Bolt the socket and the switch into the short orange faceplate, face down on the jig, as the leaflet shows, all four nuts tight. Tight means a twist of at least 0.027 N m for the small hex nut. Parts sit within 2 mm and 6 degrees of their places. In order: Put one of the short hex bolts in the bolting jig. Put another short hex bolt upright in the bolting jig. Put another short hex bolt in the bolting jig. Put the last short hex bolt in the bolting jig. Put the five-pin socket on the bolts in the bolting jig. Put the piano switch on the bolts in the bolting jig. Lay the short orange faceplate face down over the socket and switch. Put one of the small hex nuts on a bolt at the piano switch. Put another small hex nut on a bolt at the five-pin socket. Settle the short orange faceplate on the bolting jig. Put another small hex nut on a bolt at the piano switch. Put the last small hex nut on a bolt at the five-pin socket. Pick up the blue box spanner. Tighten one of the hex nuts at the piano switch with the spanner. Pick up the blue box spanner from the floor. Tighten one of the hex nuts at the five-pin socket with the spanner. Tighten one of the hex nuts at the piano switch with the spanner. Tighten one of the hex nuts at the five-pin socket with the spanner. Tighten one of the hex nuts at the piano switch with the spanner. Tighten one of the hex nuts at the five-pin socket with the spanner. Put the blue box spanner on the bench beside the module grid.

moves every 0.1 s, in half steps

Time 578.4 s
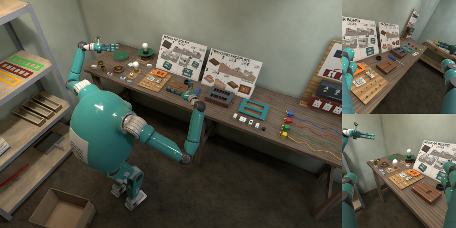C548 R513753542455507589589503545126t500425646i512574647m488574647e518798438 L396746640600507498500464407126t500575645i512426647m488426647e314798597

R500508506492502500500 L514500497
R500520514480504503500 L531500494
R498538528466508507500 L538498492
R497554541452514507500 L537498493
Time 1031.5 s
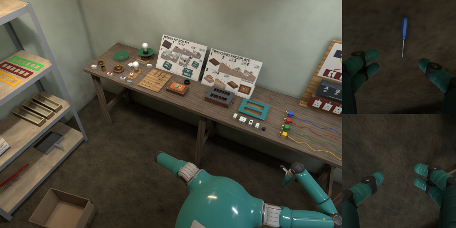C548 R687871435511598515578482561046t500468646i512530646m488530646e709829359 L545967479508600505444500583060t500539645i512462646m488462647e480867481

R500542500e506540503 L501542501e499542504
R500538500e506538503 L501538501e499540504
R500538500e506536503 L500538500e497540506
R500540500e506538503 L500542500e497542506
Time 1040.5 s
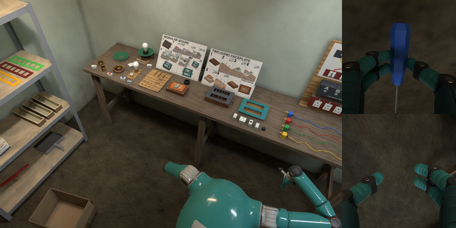C548 R687876435512598517577480560046t500468646i512531646m488530646e710837360 L547999487501600500444500583020t500518645i512481647m488481646e494894478

R500458500e494462497 L499458501e504456493
R500460500e494462497 L500460500501500501500e504458493
R501458501e494464497 L501458501e503460491
R500462500e494464497 L501460501e503460491
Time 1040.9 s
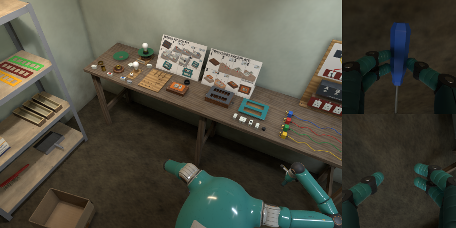C548 R687866435512598516577480560046t500468646i512531646m488530646e709828359 L547995487500600501444500583020t500518645i512481647m488481646e495885476

R500460500e494464497 L500458500e503458494
R500460500e494464497 L499460499e503458494
R500460500e494462497 L500462500e503458494
R499460501e496462499 L500460500e500460494
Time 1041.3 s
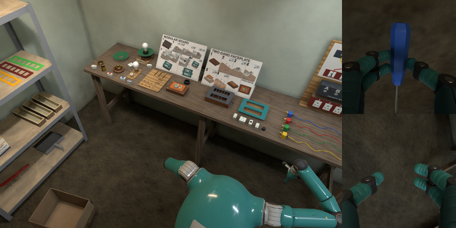C548 R687858435512598516577480560046t500468646i512531646m488530646e708820359 L547986487500600501443499582020t500518645i512481647m488481646e496876475

R500458503e496464499 L500458500e498460496
R501460501e496466499 L500460500e500460494
R500462500e496464499 L501462499e503460494
R500458500e496462499 L500458500e500458497
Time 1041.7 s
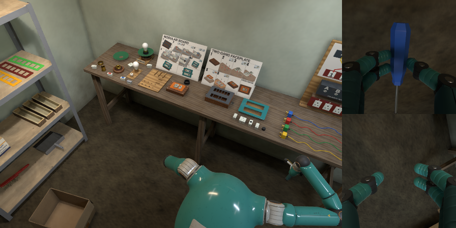C548 R687849435512598517577480560046t500468646i512531646m488530646e707812359 L548978487500600501443500582020t500518645i512481647m488481646e496867474

R500458500e496464499 L499458501e500460497
R500460500e497464497 L500460500e500460497
R500462500e497464497 L501462501e501462496
R500460500e496462499 L500458500e498460496
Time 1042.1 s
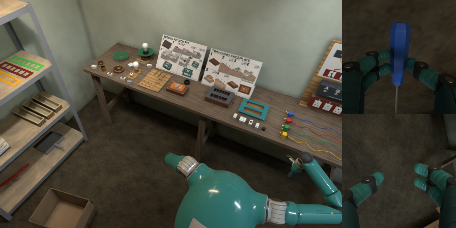C548 R687840435512598517577480560046t500468646i512531646m488530646e706804359 L547969487500600501443500582020t500518645i512481647m488481646e496859473

R500456500e496460499 L501454501e497458497
R500458500e496462499 L500458500e500460497
R500458500e496462499 L500460500e500460497
R501460501e497462497 L500460500e501460496
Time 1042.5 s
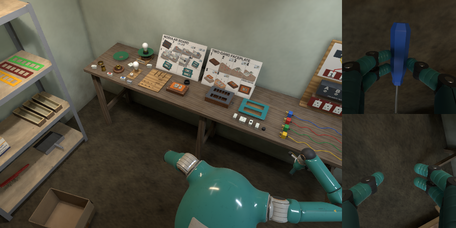C548 R687832435512598516577480560046t500468646i512531646m488530646e706796359 L547961487500600501443500582020t500518645i512481647m488481646e496850472

R500458500e496460499 L501456501e500458497
R500456500e496460499 L501456501e500458497
R500458500501500499500e496460499 L500458503e501458496
R500458500e494460497 L499458501e501458496
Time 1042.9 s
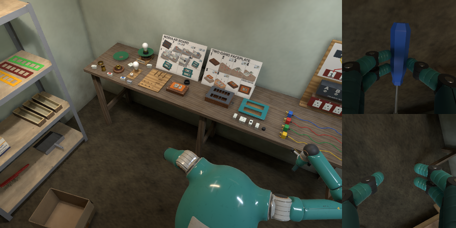C548 R687822435512598517577480560046t500468646i512531646m488530646e705787359 L548950488500600501443500582020t500518645i512481647m488481646e496841471

R500460500e494460497 L501460501e503458494
R500462500e494460497 L501462499e504460493
R500460500e494460497 L501460499e503458491
R500458500e493460496 L500458500e504458490
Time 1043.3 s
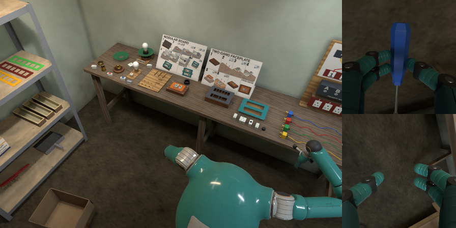C548 R687813435513598517577480560046t500468646i512531646m488530646e704778358 L548941488500600500443500582020t500518645i512481647m488481646e497832470

R500460500e491460497 L499460501e505456489
R500464500e490460496 L500464500e508458486
R500468500e489462495 L499468499e512462481
R500476500e487468493 L500476497t500481492i500517493m500517493e515466478
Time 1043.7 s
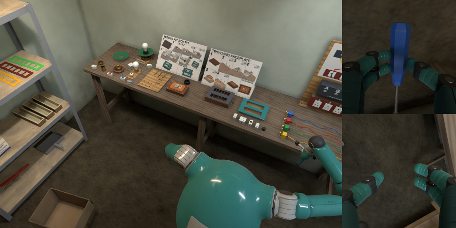C548 R687805435513598517577480560046t500468646i512531646m488530646e701769357 L548934488500600500443500582020t500518645i512481647m488481646e499823467

R500484500499500501500e490478496 L498484496e511476483
Re493492499 L496492493e505488489
R500500500 L496498493499500501500e500498494
R500500500500500500500 L499498499
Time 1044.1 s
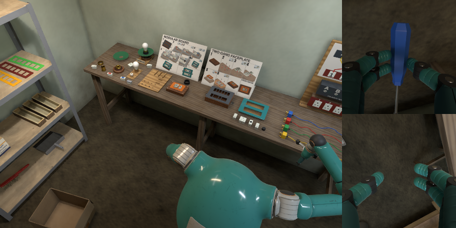C548 R687803435512598516577481560046t500468646i512531646m488530646e700767357 L547932486500600500443500582020t500519645i512482646m488482646e501820464

hold
R500494500
hold
Rt500503499i500498500m500498500
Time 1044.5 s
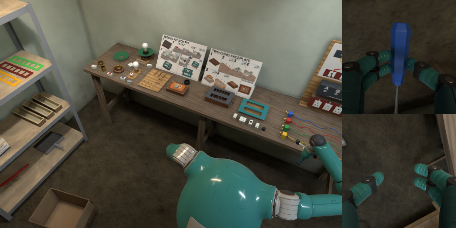C548 R687804435511598516577481560046t500468646i512531646m488530646e700767357 L547932486500600500443500582020t500519645i512482646m488482646e500820464

R496494502500496500500t500505499i500497500m500497500 L503486506501496499500
R489490506500492500500t500502500i500499500m500499500 L506474508503492497500
R475486515497486500500t500505499i500496499m500496499e499488524 L509450511506482494500
R462480522494478503500t500500501i500499500m500499500e499478535 L516424515507470490500
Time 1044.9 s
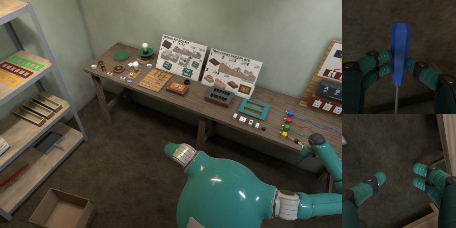C548 R684802437510598516574482565040t500471645i512528646m488528646e700766360 L548926487502600502438500578020t500519645i512482646m488482646e496818465

R455474527496472504500e498474540 L518406522510464487500
R450474527496468504500m500501501e497470541 L519400524508462486500
R448470528496468504500t500499500e493474548 L520396525507460484500
R450470530497468503500e491476547 L522396524507460484500
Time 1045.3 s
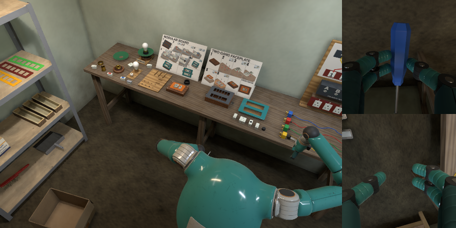C548 R674796443504599514557487581040t500471646i512528646m488528647e699760369 L552905492511599511418502557020t500519645i512482646m488482646e485811467

R450474530497468503500e491472544 L520398522505460483500
R448472528496468504500e490476546 L520398519502460480500
R448472528497468506500e486482547 L522396518499460477500
R450472530499468504500e485474541 L522396515497460475500
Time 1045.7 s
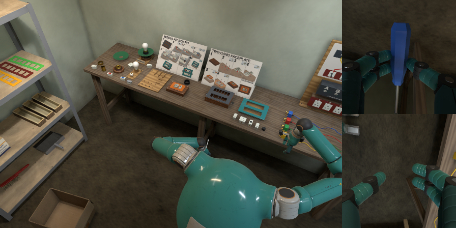C548 R664791448499599512539490591040t500471646i512528646m488528647e696755379 L557885496519597518407512534020t500519645i512482646m488482646e477805467

R450472530499468504500e483474541 L524398512492460473500
R448474528500468506500e481484546 L523402505488460472500
R450472530500468506500 L524402504484460471500
R450474530500468506500e478484543 L523408499479462469500
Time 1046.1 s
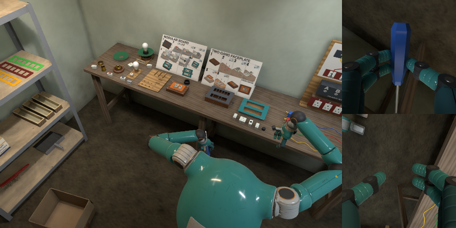C548 R651785455491599509513492599040t500471646i512528646m488528647e692751389 L563860498535592519406535499020t500519645i512482646m488482646e472801466

R450470530503468506500e477470539 L524408501479464469500
R448474528503468506500e475474537 L524414495475466471500
R450474527500468506500 L522418491471468470500
R450472530503468506500 L524418492470470468500
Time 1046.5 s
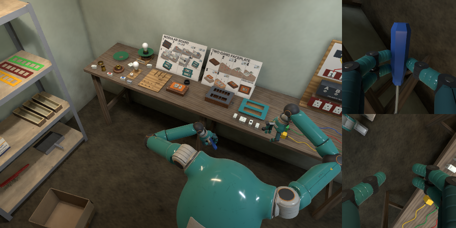C548 R640779461485599508489491599040t500471646i512528646m488528647e686746398 L569841497551585515421553468020t500519645i512482646m488482646e469798465

R450474530503468506500 L522424488467472471500
R450472530504468507500 L524424487464472471500
R450472530504470507500 L524424487463474473500
R450474530504470507500 L522426485463476473500
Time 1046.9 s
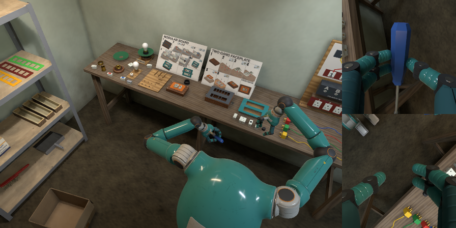C548 R630774467479598506469488594040t500471646i512528646m488528647e679745407 L574826495564576507441556442020t500519645i512482646m488482646e468799465

R448474528506468506500 L522426485460478473500
R448474528506468506500 L522428485458478474500
R450474530507470507500 L525428485458480474500
R450474530507470507500 L524428484457482476500
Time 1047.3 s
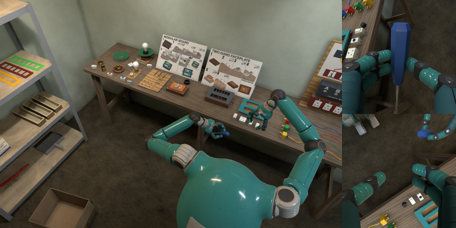C548 R617767474473596504446481582040t500471646i512528646m488528647e670743415 L580808491579561498466542416020t500519645i512482646m488482646e470801464

R450472530507470507500 L524428484456482477500
R450472530507470507500 L524428484456484477500
R451476528509470508500 L524432484456488477500
R455478527507472507500 L522436485458490480500
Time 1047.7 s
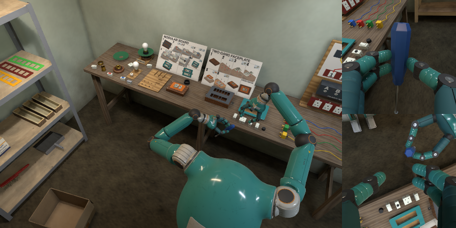C548 R606762480466594502430474566040t500471646i512528646m488528647e660740422 L585792487589544490482515403020t500519645i512482646m488482646e475804466

R468482519507480504500 L515452490469492487500
R479488510506488503500 L510470493479496491500
R490494504 L506484497
hold
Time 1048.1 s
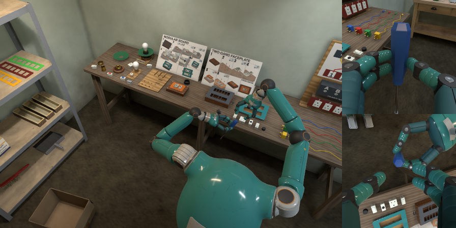C548 R601759483464593501424470558040t500471646i512528646m488528647e654738425 L588784485593535487487499401020t500519645i512482646m488482646e477805467

L500500500500500500500
hold
hold
R497510500t500502500i500498500m500498500
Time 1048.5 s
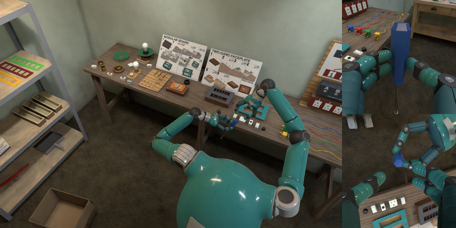C548 R601759483464593501424470558040t500471646i512528646m488528647e654738425 L588784485593535487487499401020t500519645i512482646m488482646e477805467

R493520499503498500500t500504499m500497499
R484538496t500502500m500498500e514520497
R480552495506498500500
R479560496 L500498500
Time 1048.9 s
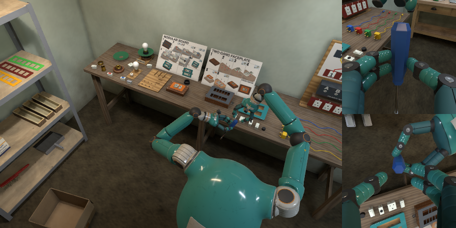C548 R598767483464593503423469556036t500473645i512526646m488526647e657743424 L588784485593535487487499401020t500519645i512482646m488482646e477805467

R479556499
R483544500
R490526502
R494512500
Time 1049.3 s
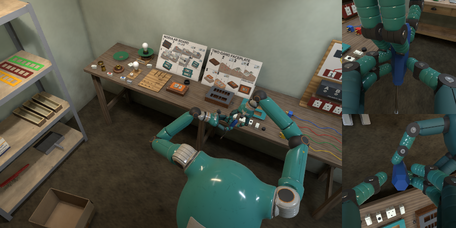C548 R594776483464593504423468556036t500473646i512526646m488526647e657748425 L588784485593535487487499401020t500519645i512482646m488482646e477805467

hold
R500500500
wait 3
Rt500505500i500496500m500495500
hold
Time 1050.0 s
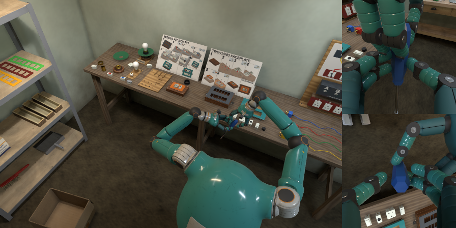C548 R594777483464593504423468556034t500474646i512525646m488525647e657749425 L588784485593535487487499401020t500519645i512482646m488482646e477805467

Rt500505500i500496500m500495500
Rt500505500i500496500m500495500
Rt500505500i500496500m500495500
Rt500505500i500496500m500495500
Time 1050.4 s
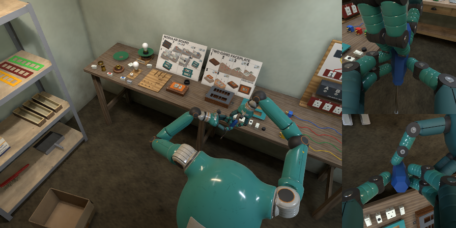C548 R594777483464593504423468556022t500480646i512520646m488519647e657749425 L588784485593535487487499401020t500519645i512482646m488482646e477805467

Rt500505500i500496500m500495500
Rt500500499i500496501m500498500
Rt500499499i500496500m500500499
Ri500495500m500500499
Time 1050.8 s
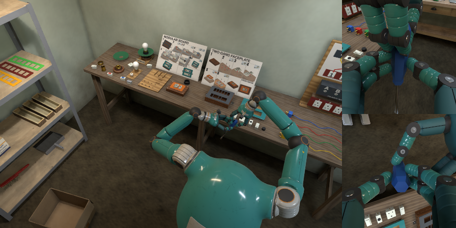C548 R594776483464593504423468556019t500481646i512516647m488517647e657749425 L588784485593535487487499401019t500519645i512482646m488482646e477805467

Rt500502500i500499500m500498500
Rt500507498i500497499m500494499
Rt500511496i500494497m500491497
Rt500509497i500495498m500493498
Rt500509497i500494498m500493498
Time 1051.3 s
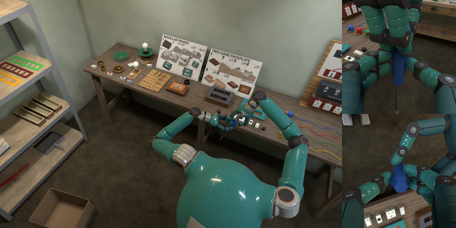C548 R594777483464593504423468556016t500482645i512515646m488516647e657749425 L588784485593535487487499401019t500519645i512482646m488482646e477805467

Rm500493498
B501502500
B502504500
B503507500
B504509500
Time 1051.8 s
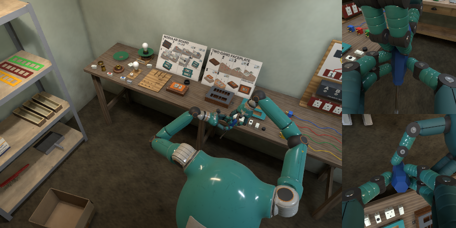C548 R593776484464593504423468556016t500482645i512515646m488516647e656749426 L587784487593535487487499401019t500519645i512482646m488482646e476805469

B505511500
B506513501
B507515501
B509517500
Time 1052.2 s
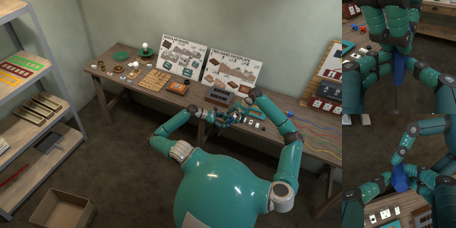C548 R589776489464593504423468556016t500482645i512515646m488516647e653749432 L584784492593535487487499401019t500519645i512482646m488482646e473805474

B510519500
B510521501
B510523501
B511525501
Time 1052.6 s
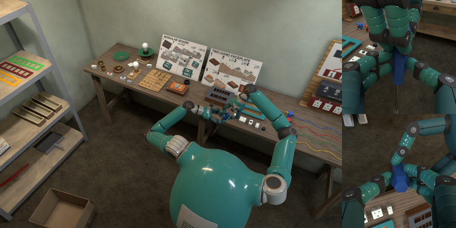C548 R585777497464593504423468555016t500482645i512515646m488516647e647749440 L579784499593535487487499401019t500519645i512482646m488482646e467805482

B513527501
B514528501
Lt500480491i500516494m500515494 B514529500
B515531500
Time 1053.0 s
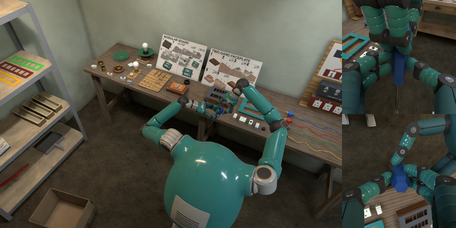C548 R576777510464593504423468555016t500482645i512515646m488516647e640749452 L571784512593535488487499401019t500519645i512482646m488482646e460805493

B515533501
B516534501
B517535501
B517536501
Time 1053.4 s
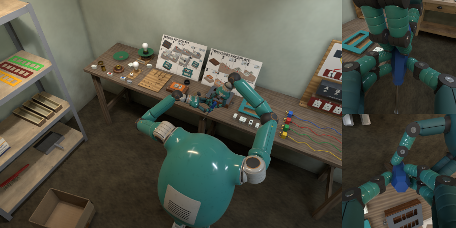C548 R568776521464593504423468555016t500482645i512515646m488516647e631749466 L562784524593535488487499401019t500519645i512482646m488482646e450805507

B517537501
B518538501
B518538501
B518539501
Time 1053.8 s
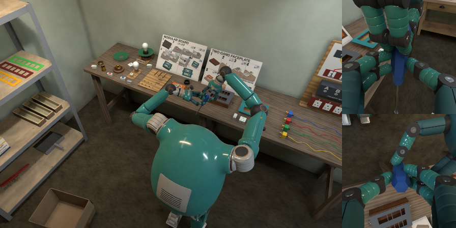C548 R557777538464593503423468555016t500482645i512515646m488516647e620749481 L551784541593535488488499401019t500519645i512482646m488482646e440805522

B519540501
B519540501
B519540501
B519540501
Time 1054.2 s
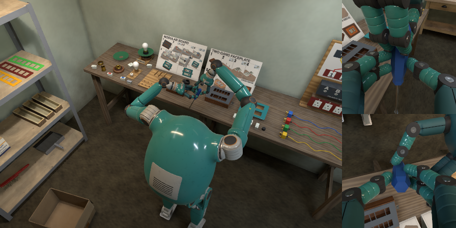C548 R546777555464593503423468555016t500482645i512515646m488516647e610749498 L540784557593535489488499401019t500519645i512482646m488482646e429805537

Rm500492497 B519540501
B519540501
B519540501
B519540501
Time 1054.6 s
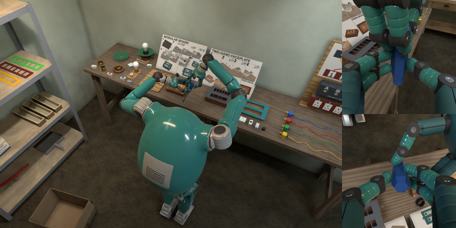C548 R536777569464593503422468554016t500482645i512515646m488516647e599749514 L530784571593535489488499401019t500519645i512482646m488482646e418805553

B519539501
B518538501
B518538501
B517537501
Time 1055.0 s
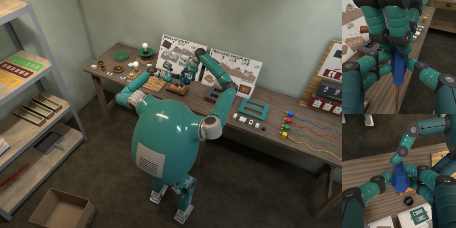C548 R524777587464593503422468554016t500482645i512515646m488516647e588749530 L518784589593535489489499401019t500519645i512482646m488482646e407805569

B517536501
B517535501
B516533501
B515532501
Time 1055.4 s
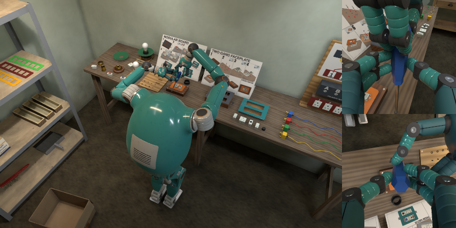C548 R514777601464593503422468554016t500482645i512515646m488516647e578749545 L508784603593535489489499401019t500519645i512482646m488482646e398805583

B514531501
B514530501
B514528501
B513526501
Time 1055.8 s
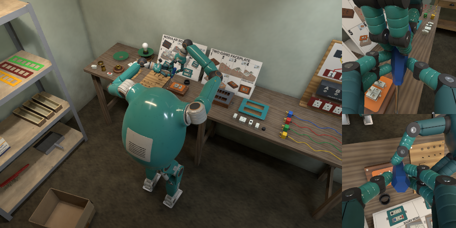C548 R506776612464593503422468554016t500482645i512515646m488516647e570749557 L500784614593535490489499401019t500519645i512482646m488482646e389805594

B511524501
B510523500
B510521500
B509519501
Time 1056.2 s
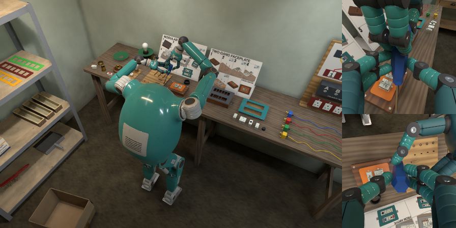C548 R499776622464593503422468554016t500482645i512515646m488516647e564749566 L493784624593535490489499401019t500519645i512482646m488482646e383805603

B508517501
B507515500
B506512500
B505510500
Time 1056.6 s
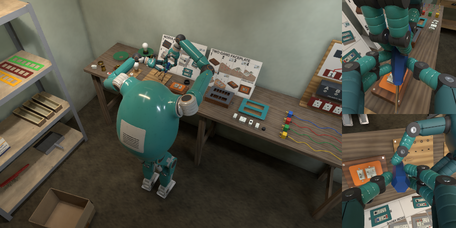C548 R495777628464593503422468553016t500482645i512515646m488516647e559749572 L489784631593535490489499401019t500519645i512482646m488482646e379805609

B504508500
B503506500
B502504500
hold
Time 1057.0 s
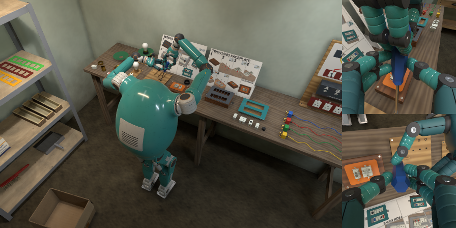C548 R493777631464593503422468553016t500482645i512515646m488516647e558749575 L487784633593535490489499401019t500519645i512482646m488482646e377805612

hold
hold
Lt500487495i500510497m500509497
Lt500498500i500502500m500502500
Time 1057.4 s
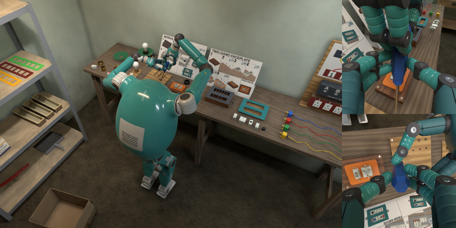C548 R493776631464593503422468553016t500482645i512515646m488516647e558749575 L487784633593535490489499401020t500519645i512482646m488482646e377805612

Lt500501500i500499500m500499500
Lt500502500i500498500m500498500
Lt500503499i500497499m500496499
Lt500506500i500494500m500494500
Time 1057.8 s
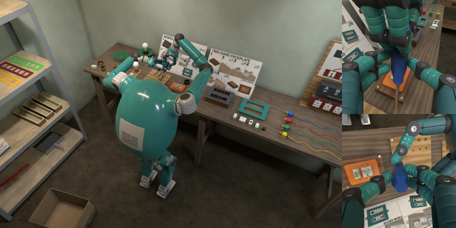C548 R493777631464593503422468553016t500482645i512515646m488516646e558749575 L487784633593535490489499401025t500522645i512480646m488480646e377805612

Lt500512500i500488500m500488500
hold
Li500492500
hold
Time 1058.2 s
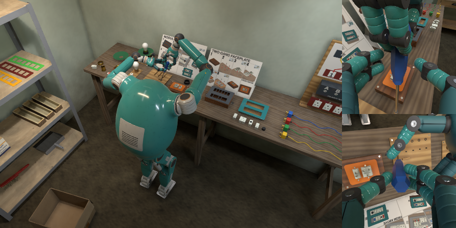C548 R493777631464593503422468553016t500482645i512515646m488516647e558749575 L487784633593535490489499401047t500533645i512469646m488469646e377805612

hold
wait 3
L494498500
L487496502
L475492503
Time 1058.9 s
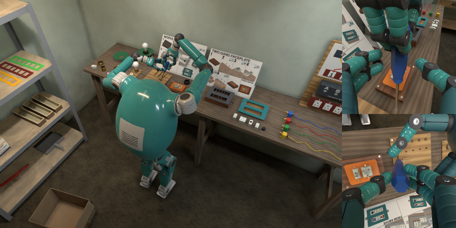C548 R493777631464593503422468553016t500482645i512515646m488516647e558749575 L486783633593535490489499401049t500534645i512467646m488468646e376805612

R500500500500498500500 L468492505
R503498500504490498500 L472504506
R506496503507480496500 L486522509
R511494503514460491500 L507532507
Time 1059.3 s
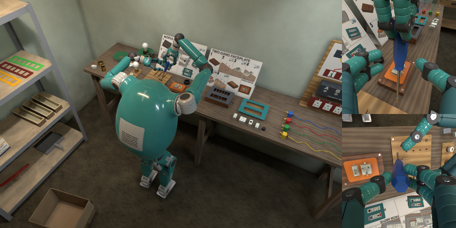C548 R494776631465594503417468546016t500482645i512515646m488516647e557748575 L480784635593535490489499401049t500534645i512467646m488468646e372805608

R516492504520440488500 L523536505
R520492505522428485500m500491496 L530538504
R521490507522424485500t500510497i500493498m500490496 L533540503501500499500
R523490505521420484500t500511496i500492497m500489495 L533538503
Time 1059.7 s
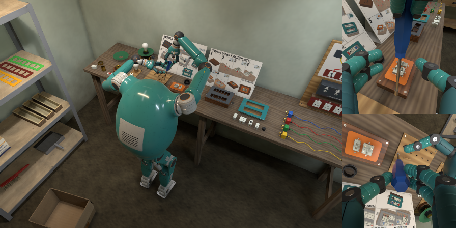C548 R497775632472596502404472502016t500482645i512515646m488515646e555746576 L485792635593535490489499401049t500534645i512467646m488468646e376809607

R521492504519420485500t500512496 L531538502
R520494505517418485500e493482499 L531536502
R521496507517418485500e498466496 L531538502
R521496504514418486500e498468496 L531536502500502500500
